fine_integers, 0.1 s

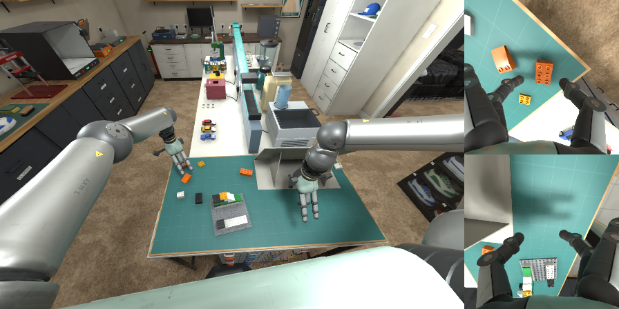R 377 -312 134, 0 0 -100, -100 -8 0, 59, tips 0 -39 145, 23 102 129, 0 38 146, -23 102 129. L 681 186 62, -10 -6 -99, 88 46 -12, 60, tips 0 40 145, 23 -103 129, 0 -38 146, -23 -102 129. Base. Camera 133 -13 717, 64 -10 -76, -15 -99 0
37739,-31170,13382,23071,-21273,-10,5946,0,-3948,14466,2303,10247,12935,0,3768,14642,-2303,10227,12914,68095,18574,6222,-15927,-26358,1601,5961,0,3953,14478,2303,-10253,12926,0,-3778,14636,-2303,-10227,12932,0,0,0

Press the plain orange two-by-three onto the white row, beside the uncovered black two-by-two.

37740,-31185,13369,23067,-21273,-10,6008,0,-4027,14475,2303,10191,12999,0,3763,14640,-2303,10203,12926,68137,18608,4989,-15920,-26358,1598,5012,0,3455,14478,2303,-10282,12942,0,-3279,14636,-2303,-10221,12939,-3,-5,-3
